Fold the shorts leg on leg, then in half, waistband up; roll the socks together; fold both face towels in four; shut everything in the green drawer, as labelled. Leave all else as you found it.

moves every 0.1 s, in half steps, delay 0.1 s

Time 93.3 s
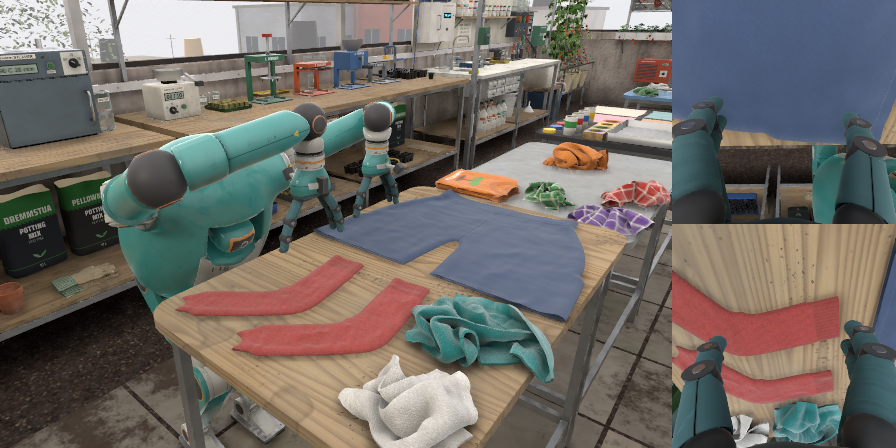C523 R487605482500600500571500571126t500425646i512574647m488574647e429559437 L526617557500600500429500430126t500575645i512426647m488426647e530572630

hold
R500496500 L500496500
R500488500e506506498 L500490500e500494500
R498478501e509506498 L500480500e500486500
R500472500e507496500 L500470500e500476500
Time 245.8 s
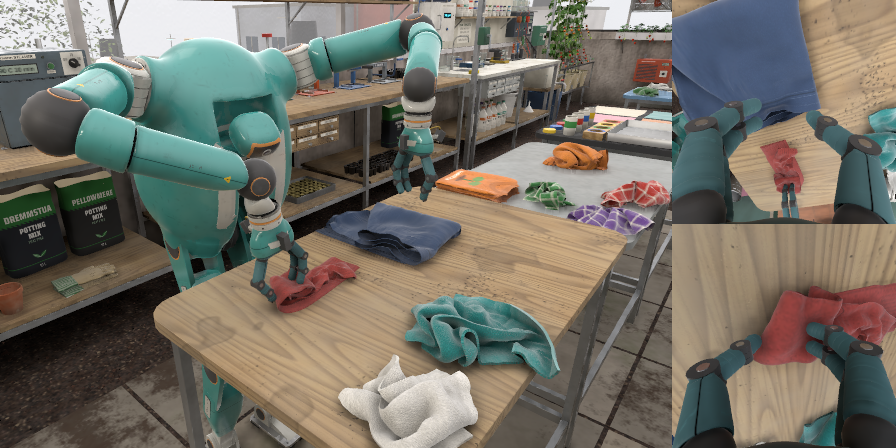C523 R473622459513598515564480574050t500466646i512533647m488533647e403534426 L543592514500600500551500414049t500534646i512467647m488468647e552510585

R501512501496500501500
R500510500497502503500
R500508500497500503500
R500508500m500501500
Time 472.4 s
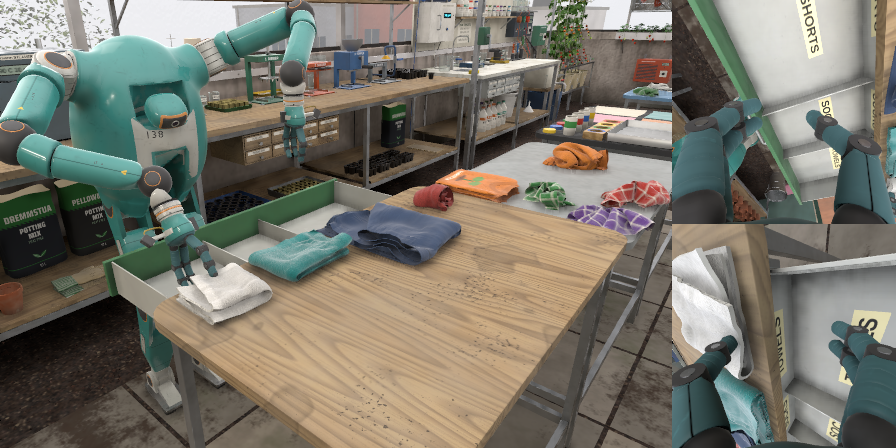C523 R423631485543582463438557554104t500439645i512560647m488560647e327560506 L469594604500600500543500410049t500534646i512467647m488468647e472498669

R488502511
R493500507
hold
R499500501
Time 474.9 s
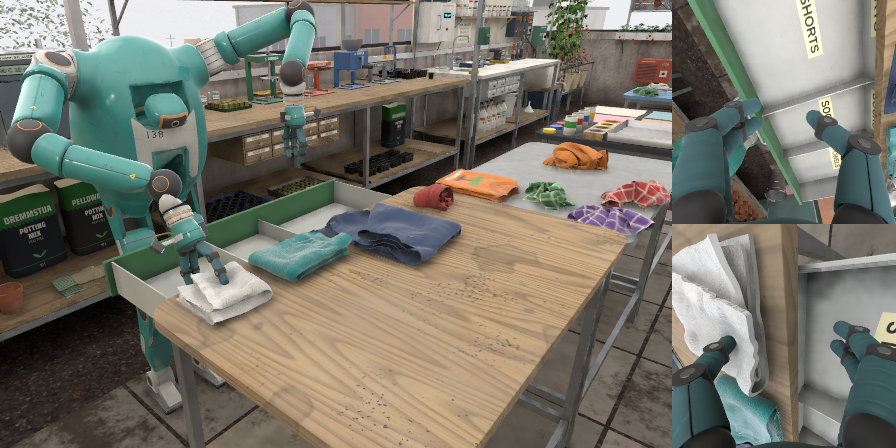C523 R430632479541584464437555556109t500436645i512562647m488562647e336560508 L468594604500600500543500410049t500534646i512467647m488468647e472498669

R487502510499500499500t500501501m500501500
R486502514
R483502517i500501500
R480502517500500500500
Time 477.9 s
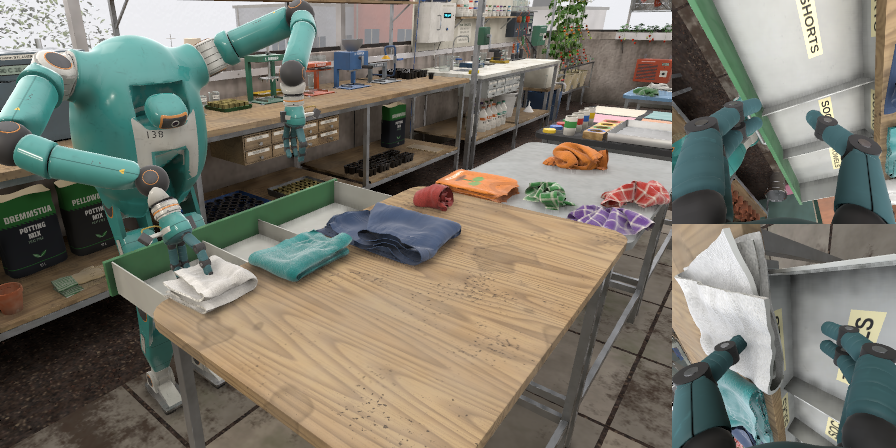C523 R423630485544581461439559554079t500451645i512547647m488548647e327560506 L469594604500600500543500410049t500534646i512467647m488468647e472498669

R503498497499500499500t500505500i500495500m500496500
R503496497t500507500i500495500m500496500
R503496497t500505500i500495500m500495500
R504496496t500504500i500495500m500495500
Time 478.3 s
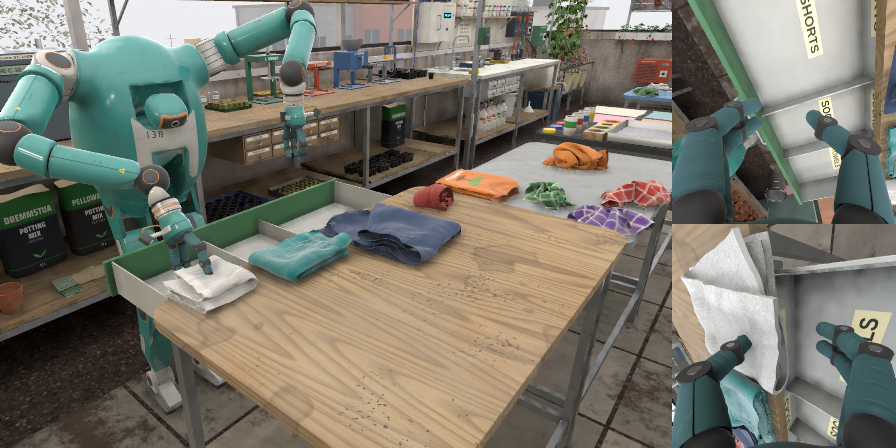C523 R423629484544581461440559553069t500457645i512542647m488544647e327560506 L469594604500600500543500410049t500534646i512467647m488468647e472498669

R506498497t500505500i500495500m500492500
R503498497t500505500i500495500m500495500
R503496497499500499500t500505500i500495500m500495500
R503496497t500505500i500495500m500495500
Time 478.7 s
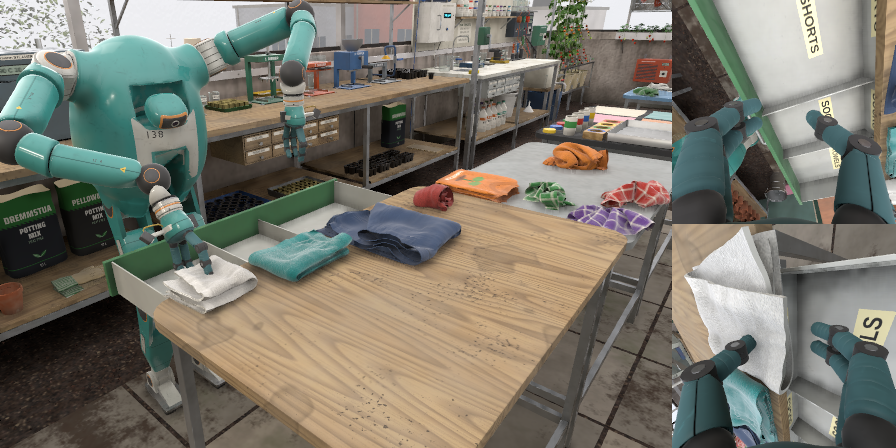C523 R424629484544580461440559553058t500462646i512536647m488537647e327559506 L469594604500600500543500410049t500534646i512467647m488468647e472498669

R503498497t500505500i500495500m500495500
R504496496t500505500i500495500m500495500
R504496496t500505500i500495500m500494500
R503496497t500505500i500495500m500494500
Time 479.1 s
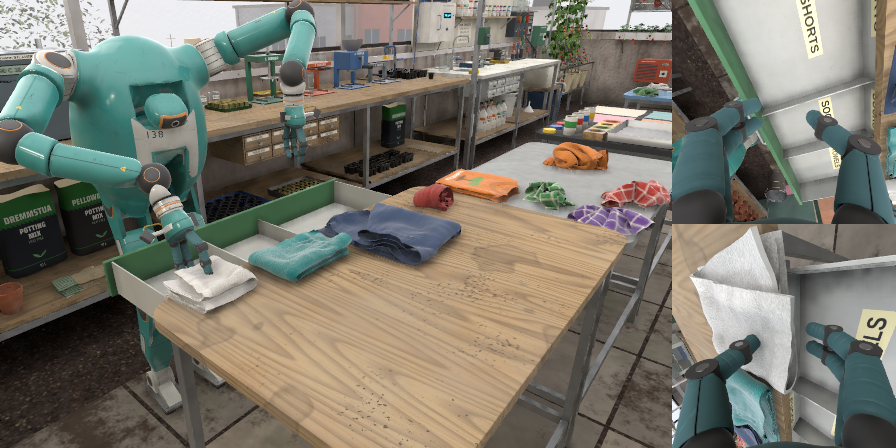C523 R425628483545580460440560553048t500467646i512531647m488532647e328559506 L469594604500600500543500410049t500534646i512467647m488468647e472498669

R503496497499500499500t500505500i500495500m500494500
R503496497t500505500i500495500m500494500
R503496497t500505500i500495500m500494500
R504496496t500506500i500495500m500494500
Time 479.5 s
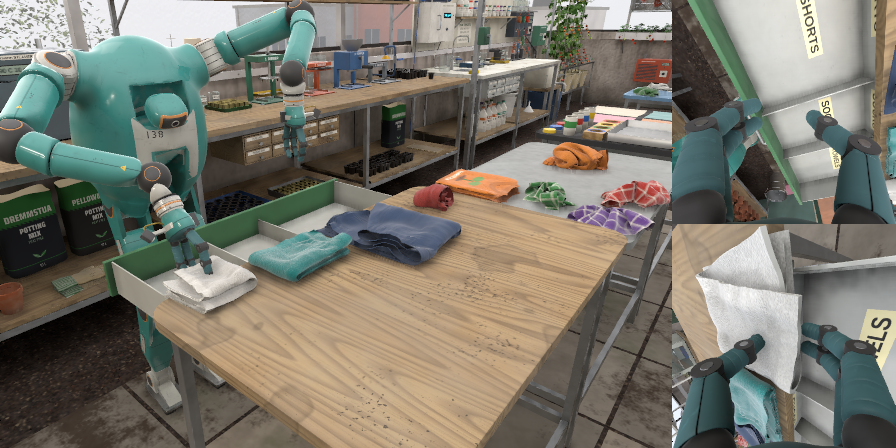C523 R426627482545579460440561553036t500472646i512525647m488525647e328559505 L469594604500600500543500410049t500534646i512467647m488468647e472498669

R504496496t500506500i500495500m500494500
R503496497t500506500i500495500m500495500
R503496497499500499500t500506500i500495500m500494500
R503496497t500506500i500495500
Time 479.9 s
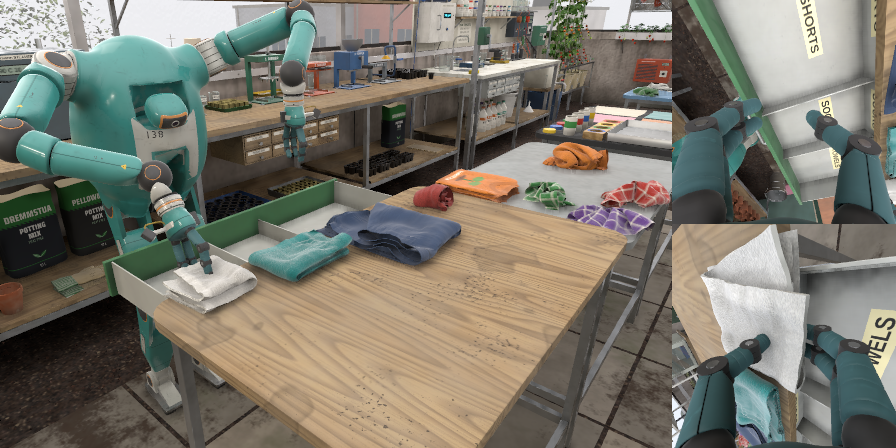C523 R427626482546579460440561552024t500478646i512519647m488518647e329558505 L469594604500600500543500410049t500534646i512467647m488468647e472498669

R503498497t500506500i500495500
Rt500510496i500493497m500492497
Rt500519491i500485494m500484493
R500500500t500525487i500480492m500479491
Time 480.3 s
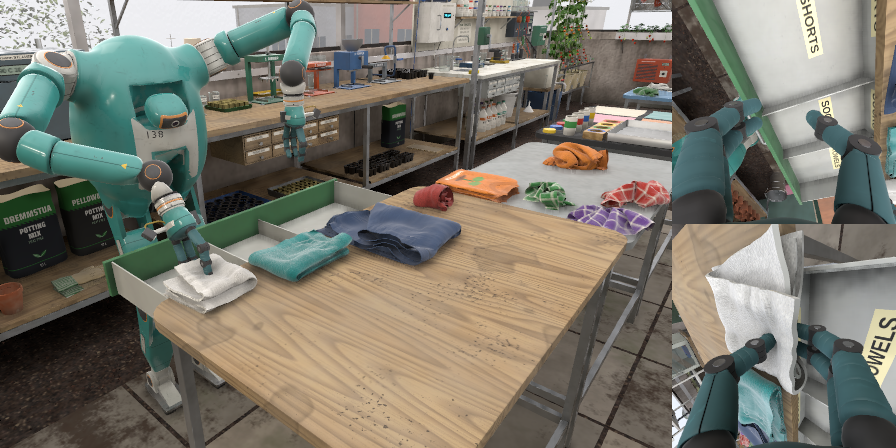C523 R427625481546579459441561552011t500485645i512514646m488513646e329558505 L469594604500600500543500410049t500534646i512467647m488468647e472498669

Ri500483493
hold
hold
hold
R491498508500502500500
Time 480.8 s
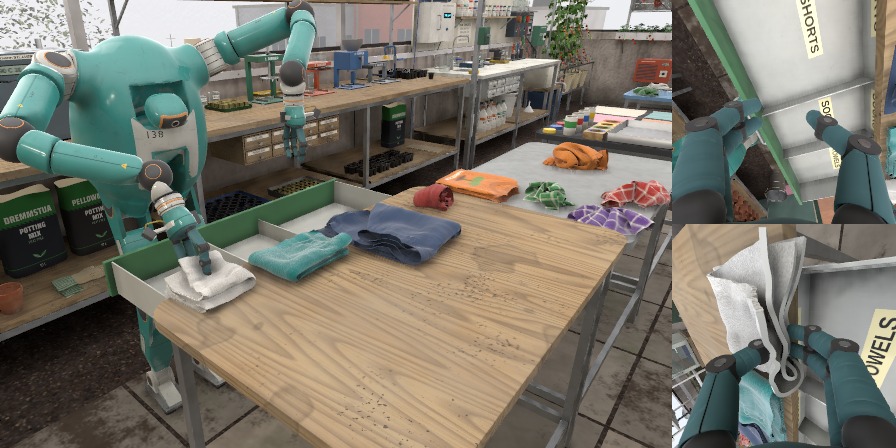C523 R427625481546579459441561552006t500487644i512510645m488509645e329558505 L469594604500600500543500410049t500534646i512467647m488468647e472498669

R481494518499504499500
R478492524499506499500
R477490525499506499500
R475490526499506499500
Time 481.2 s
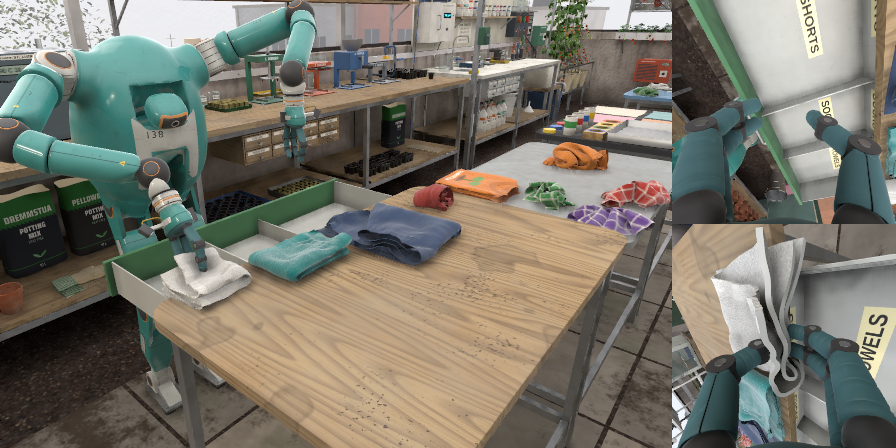C523 R423624485545578457443562554006t500487644i512510645m488509645e325558505 L468594604500600500543500410049t500534646i512467647m488468647e472498669

R474490528499508499500
R473490529499508499500
R470490529499510499500
R473494529499512499500
